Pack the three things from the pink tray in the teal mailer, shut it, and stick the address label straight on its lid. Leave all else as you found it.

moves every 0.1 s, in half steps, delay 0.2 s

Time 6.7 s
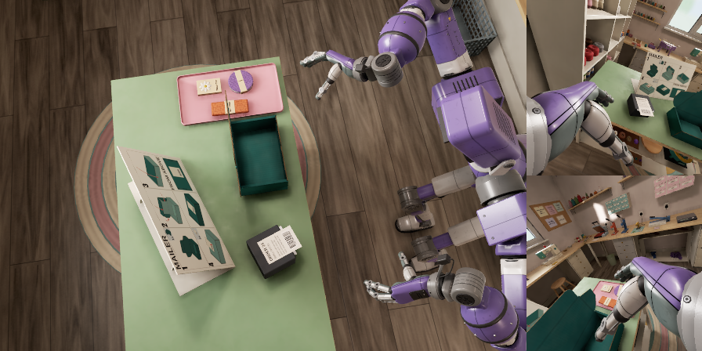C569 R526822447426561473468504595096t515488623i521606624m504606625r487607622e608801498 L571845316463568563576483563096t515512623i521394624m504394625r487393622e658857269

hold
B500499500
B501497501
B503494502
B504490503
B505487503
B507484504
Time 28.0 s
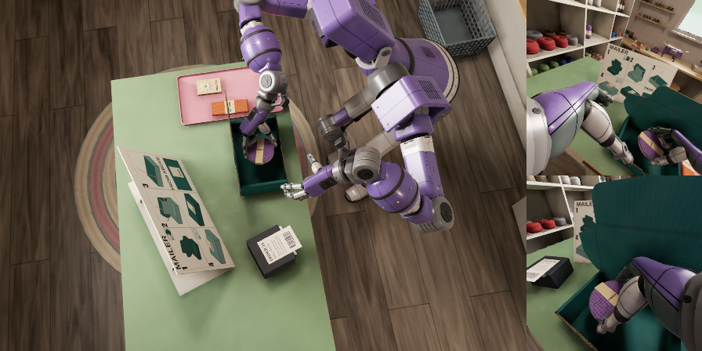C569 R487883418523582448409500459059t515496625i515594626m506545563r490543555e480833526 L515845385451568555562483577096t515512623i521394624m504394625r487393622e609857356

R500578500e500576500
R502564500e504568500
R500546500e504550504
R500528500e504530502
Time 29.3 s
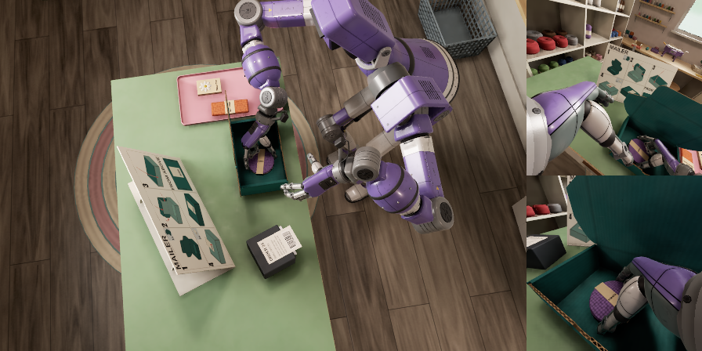C569 R487905418523582448409500459061t515494625i515596626m506545563r490543555e480856526 L515845385451568555562483577096t515512623i521394624m504394625r487393622e609857356

Rt500499500i500502500
Rt500497499i500506499m500500502r500499502
Rt500496499i500507499m500499506r500499505
Rr500497506
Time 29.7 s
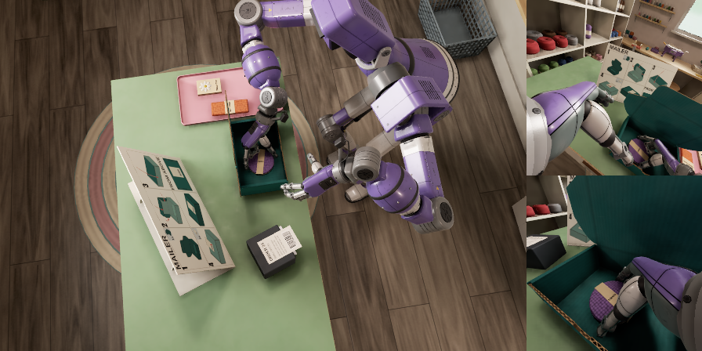C569 R487905418523582448409500459065t515492624i515599625m506545563r490543556e480856526 L515845385451568555562483577096t515512623i521394624m504394625r487393622e609857356

Rt500499500m500500506r500498506
R500498500m500500506r500499505
R500478500r500500504e498480498
R500456500m500500503e494450502
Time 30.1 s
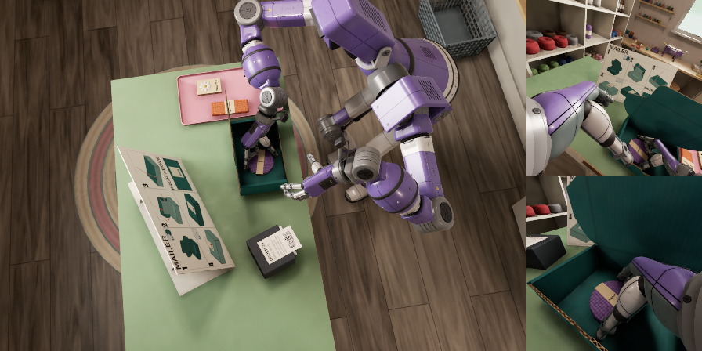C569 R487905418523582448409500459069t515489623i515603625m506544571r490540563e480855526 L515845385451568555562483577096t515512623i521394624m504394625r487393622e609857356

R502436504t500499500e494422504
R502420512e500416508
R506412528
R508406544
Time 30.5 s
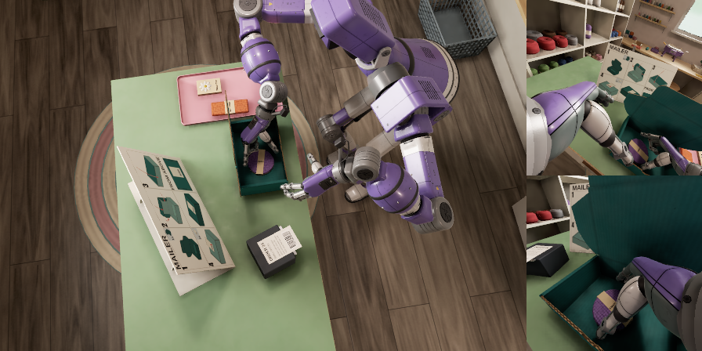C569 R487893419523582448409500459069t515489623i515603625m506544574r490540566e479842527 L515845385451568555562483577096t515512623i521394624m504394625r487393622e609857356

R510410558
R507414566
R507424574500500498500
R505430580500502498500e535478590
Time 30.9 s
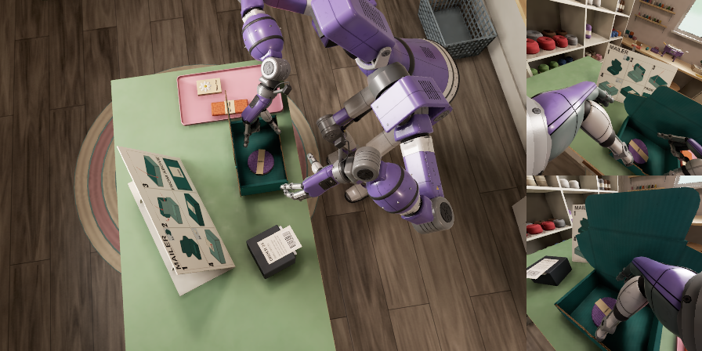C569 R489874431523582447409499459069t515489623i515603625m506544574r490540566e483829540 L515845385451568555562483577096t515512623i521394624m504394625r487393622e609857356

R499436588500506500500
R493442592502508500500
R483452596502508500500
R471466598502508500500
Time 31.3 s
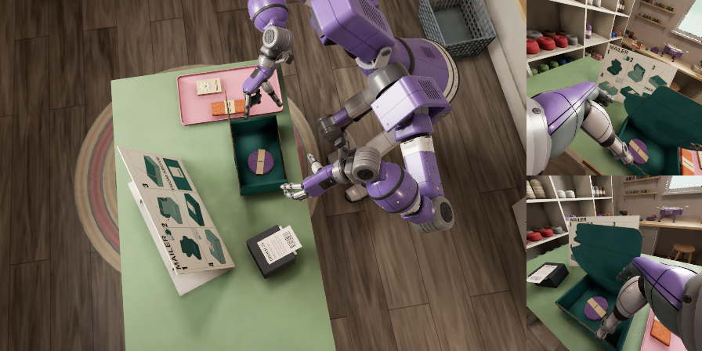C569 R489860449521582446407499463069t515489623i515603625m506544574r490540566e492825559 L515845385451568555562483577096t515512623i521394624m504394625r487393622e609857356

R455486594500508498500
R441504586500510498500
R427520575502510500500
R422534563502510500500
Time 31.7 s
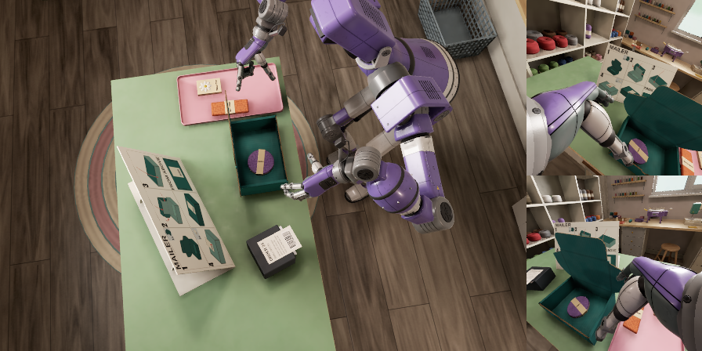C569 R482856466518581445405500468069t515489623i515603625m506544574r490540566e501829574 L515845385451568555562483577096t515512623i521394624m504394625r487393622e610857356

R418542555500510500500
R418546549500512500500
R416550545500512500500
R416554541502510500500e498518502
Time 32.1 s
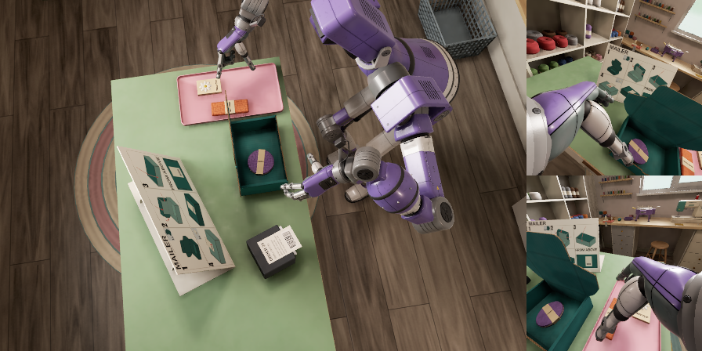C569 R463864481514582444403500476069t515489623i515603625m506544574r490540566e510837583 L515845385451568555562483577096t515512623i521394624m504394625r487393622e609857356

R418558541502510502500e494516498
R424562537500510502500e494514498
R444570528500508502500e494512496
R466576518500506500500e496512496
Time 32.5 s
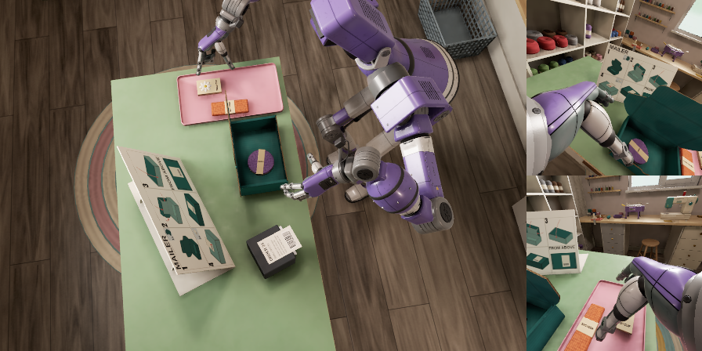C569 R446876489510582443401500483069t515489623i515603625m506544574r490540566e509840582 L515845385451568555562483577096t515512623i521394624m504394625r487393622e609857356

R484566510500506500500e498512496
R494548504
R498524500
hold
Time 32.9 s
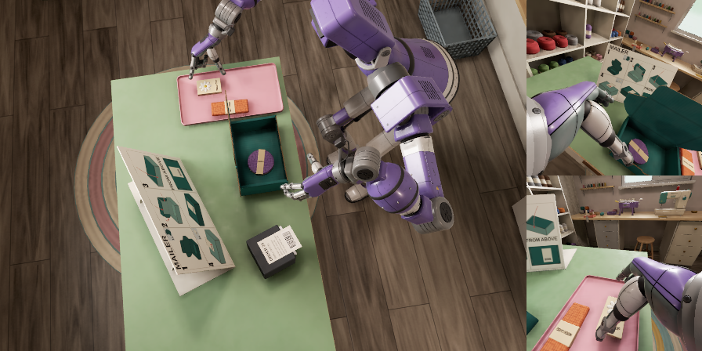C569 R441890492508582443401500486069t515489623i515603625m506544574r490540566e508843582 L515845385451568555562483577096t515512623i521394624m504394625r487393622e609857356

hold
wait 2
R500498502
R498498506500502500500
R498498510502502502500
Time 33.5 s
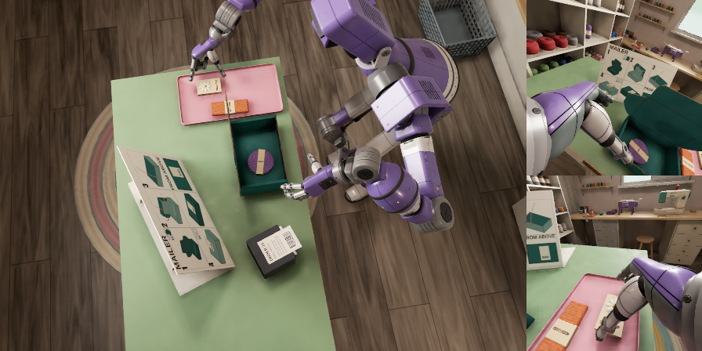C569 R441891492508582443401500487069t515489623i515603625m506544574r490540566e508843582 L515845385451568555562483577096t515512623i521394624m504394625r487393622e609857356

R496496514504502502500
R494496520504504502500e508494508
R494494524502506502500e510490508 Le502498500
R494494526502506502500e512494510
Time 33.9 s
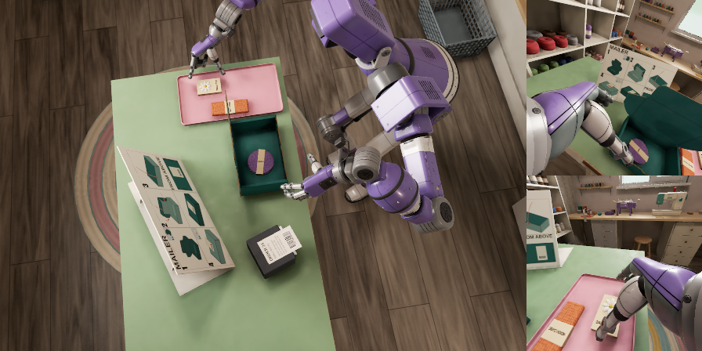C569 R440890494506583444401499488069t515489623i515603625m506544574r490540566e509843582 L515845385451568555562483577096t515512623i521394624m504394625r487393622e609857356

R494494528504506502500e514498512
R494496532504506502500e514496510 Le496504500
R494496534504506502500e516498510
R496496534504506500500e516500510 Le498502498
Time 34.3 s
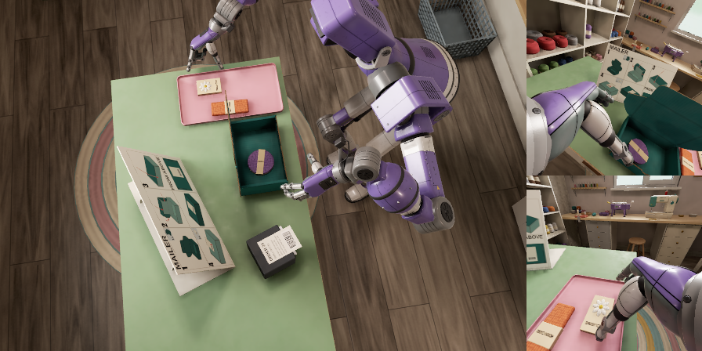C569 R438889501502584446400498493069t515489623i515603625m506544574r490540566e512841585 L515845385451568555562483577096t515512623i521394624m504394625r487393622e609857356

R496498534502506500500e518504512
R496498532500508500500e518508512
R498502528500508500500e516510510
R500504524500506500500
